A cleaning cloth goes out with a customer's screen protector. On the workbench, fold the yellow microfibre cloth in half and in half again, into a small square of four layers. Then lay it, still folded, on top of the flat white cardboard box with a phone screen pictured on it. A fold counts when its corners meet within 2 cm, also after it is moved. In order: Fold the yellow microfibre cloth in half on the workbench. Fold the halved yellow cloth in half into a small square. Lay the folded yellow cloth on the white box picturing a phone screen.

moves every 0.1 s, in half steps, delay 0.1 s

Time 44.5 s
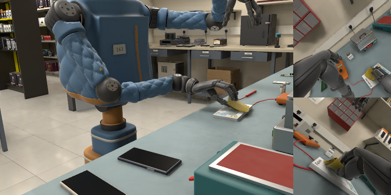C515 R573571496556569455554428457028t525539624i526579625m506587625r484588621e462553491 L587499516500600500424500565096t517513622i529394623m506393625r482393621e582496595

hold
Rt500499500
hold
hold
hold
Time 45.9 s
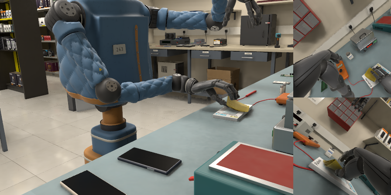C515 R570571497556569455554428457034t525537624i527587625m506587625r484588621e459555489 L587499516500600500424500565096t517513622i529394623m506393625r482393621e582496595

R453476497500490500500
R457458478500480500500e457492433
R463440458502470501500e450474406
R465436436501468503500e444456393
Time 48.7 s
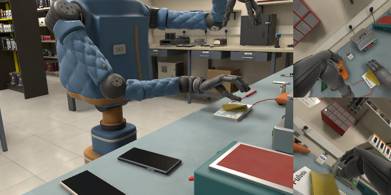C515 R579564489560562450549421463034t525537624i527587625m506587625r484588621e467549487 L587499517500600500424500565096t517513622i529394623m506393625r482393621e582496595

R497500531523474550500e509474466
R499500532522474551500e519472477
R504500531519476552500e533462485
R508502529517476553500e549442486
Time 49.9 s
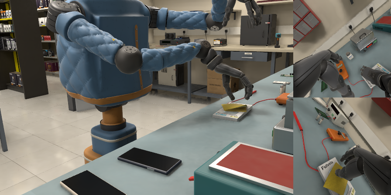C515 R581567501508598483596488476036t525536624i527587625m506589625r484590621e483525479 L587499516500600500424500565096t517513622i529394623m506393625r482393621e582496595

Rt502470501m500516499r499510500
Rt502460499m500512500r499507500
Rr499506500
Rt500477496r499506500
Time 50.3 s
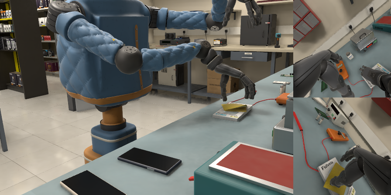C515 R581567501508598483596488476084t527496625i527587625m506607625r482602621e483525479 L587499516500600500424500565096t517513622i529394623m506393625r482393621e582496595

Rt500488497r500505500
hold
hold
hold
R496510500e502494497
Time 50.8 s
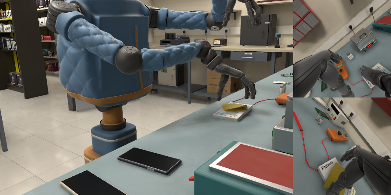C515 R581567501508598483596488476096t527485621i527587625m506607625r482607621e483525479 L587499516500600500424500565096t517513622i529394623m506393625r482393621e582496595

R496520500e503490495
R497512498e502494497
Re503496499
hold
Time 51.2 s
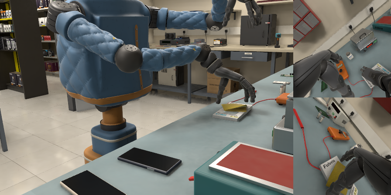C515 R581570501508598483596488476096t527485621i527587625m506607625r482607621e483524478 L587499516500600500424500565096t517513622i529394623m506393625r482393621e582496595

hold
R497506501
R497514501e503496502
R497516501e506492499
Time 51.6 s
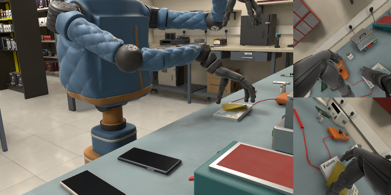C515 R581572501508598483596488476096t527485621i527587625m506607625r482607621e483524478 L587499516500600500424500565096t517513622i529394623m506393625r482393621e582496595

R498512499e504494500
R497506498
hold
hold
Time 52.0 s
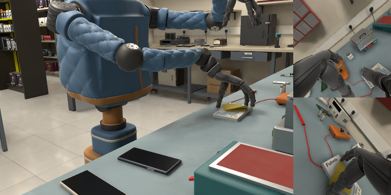C515 R581574501508598483596488476096t527484621i527588625m506607625r482607621e483523477 L587499516500600500424500565096t517513622i529394623m506393625r482393621e582496595

hold
R497500501501500503500
R497500501500500507500e511486505
R497500501501500506500e510484504
hold
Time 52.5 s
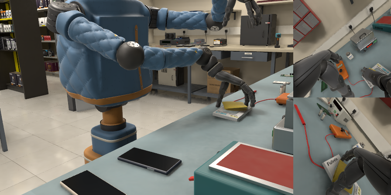C515 R581574501505599484597491476096t527484621i527588625m506607625r482607621e485521478 L587499516500600500424500565096t517513622i529394623m506393625r482393621e582496595

hold
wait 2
Rt500510502
Rt500513502
hold
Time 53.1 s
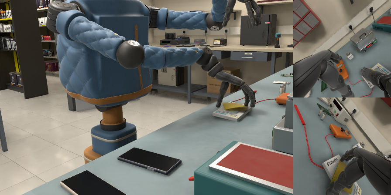C515 R581574501506599484597491476092t527490623i527588625m506607625r482607621e485521478 L587499516500600500424500565096t517513622i529394623m506393625r482393621e582496595

hold
hold
hold
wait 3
R492494502495498485500
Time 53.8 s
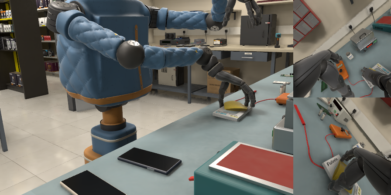C515 R581574501506599484597491476084t527497623i527588625m506607625r482607621e485521478 L587499516500600500424500565096t517513622i529394623m506393625r482393621e582496595

R489484503492496471500
R486476503494496475500
R485470505497498489500
R491462504499500497500
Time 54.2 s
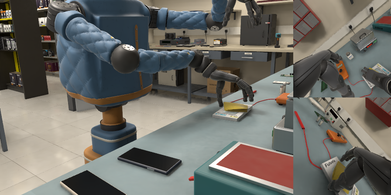C515 R579571502521596480594475479084t527498623i527588625m506607625r482607621e480524473 L587499516500600500424500565096t517513622i529394623m506393625r482393621e582496595

R497456501
R498470499
hold
hold
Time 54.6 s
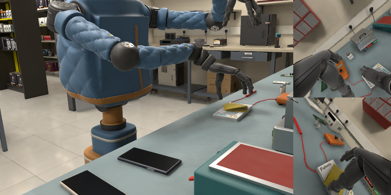C515 R579564502521596480594474479083t527498623i527588625m506607625r482607621e480522471 L587499516500600500424500565096t517513622i529394623m506393625r482393621e582496595

R492494479504510512500
R486488458509522524500e513472498
R483486452511524528500
R483490454509524527500
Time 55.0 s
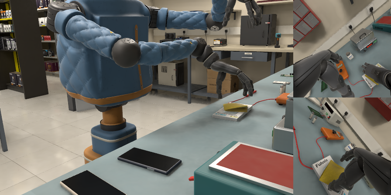C515 R577563496508598483594487468083t527498623i527588625m506607625r482607621e482519471 L587499516500600500424500565096t517513622i529394623m506393625r482393621e582496595

R486506465507518523500
R490522478507512516500e511490509
R494524487e508490503
R499520494501502503500e507494504
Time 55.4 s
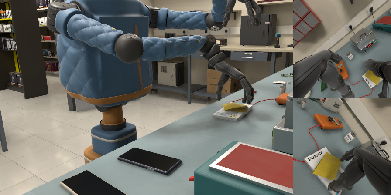C515 R574567489491599489590503456083t527498623i527588625m506607625r482607621e484515472 L587499516500600500424500565096t517513622i529394623m506393625r482393621e582496595

R499518497
R501516498
R500516500
R497512501499500497500
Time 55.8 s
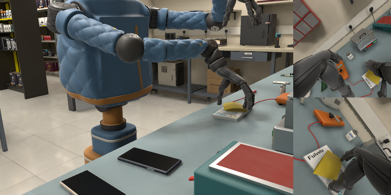C515 R575571489490599489590504456083t527498623i527588625m506607625r482607621e485516474 L587499516500600500424500565096t517513622i529394623m506393625r482393621e582496595

R497484501496500491500
R497458501493502481500
R500456504487504468500
R500470507481508458500
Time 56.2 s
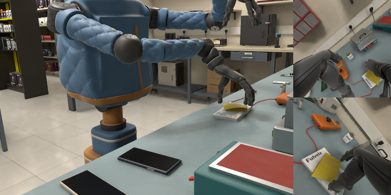C515 R576566489504598483589488455083t527498623i527588625m506607625r482607621e482516470 L587499516500600500424500565096t517513622i529394623m506393625r482393621e582496595

R503478511478510451500
R505482510477512450500
R506486509475512449500
R508488510476512448500
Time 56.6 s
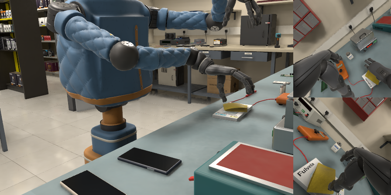C515 R579561490537586465573449454083t527498623i527588625m506607625r482607621e480523471 L587499516500600500424500565096t517513622i529394623m506393625r482393621e582496595

R509490508476512448500e500546542
R509490508476512452500e495554553
R503494507484506469500e496540540
R499496502491502488500
